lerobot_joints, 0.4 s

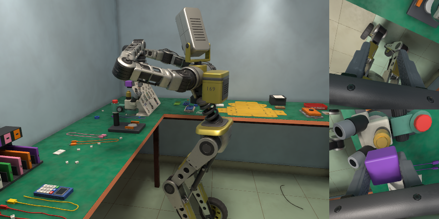R joints 108 -3 -88 61 105 -98 139, 471 66 298, 3 0 -100, 96 28 3, 41. L joints 114 56 -77 125 121 -108 -79, 300 200 328, 0 0 -100, 44 -90 0, 44. Torso joints 358. Base. Camera -432 1324 540, 45 -86 -26, -89 -46 -1
{"right_j1.pos": 108.4, "right_j2.pos": -3.4, "right_j3.pos": -88.4, "right_j4.pos": 60.6, "right_j5.pos": 104.6, "right_j6.pos": -98.4, "right_j7.pos": 139.1, "right_grip.pos": 37, "left_j1.pos": 114.0, "left_j2.pos": 55.8, "left_j3.pos": -77.5, "left_j4.pos": 124.9, "left_j5.pos": 120.8, "left_j6.pos": -107.8, "left_j7.pos": -78.6, "left_grip.pos": 40, "t1.pos": 357.8, "forward.pos": 0.0, "left.pos": 0.0, "turn_left.pos": 0.0}

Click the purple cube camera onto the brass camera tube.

{"right_j1.pos": 108.1, "right_j2.pos": -4.8, "right_j3.pos": -88.4, "right_j4.pos": 59.7, "right_j5.pos": 104.4, "right_j6.pos": -98.3, "right_j7.pos": 139.5, "right_grip.pos": 28, "left_j1.pos": 114.0, "left_j2.pos": 55.9, "left_j3.pos": -77.4, "left_j4.pos": 124.9, "left_j5.pos": 120.8, "left_j6.pos": -107.8, "left_j7.pos": -78.7, "left_grip.pos": 40, "t1.pos": 357.7, "forward.pos": -0.1, "left.pos": 0.0, "turn_left.pos": 0.0}
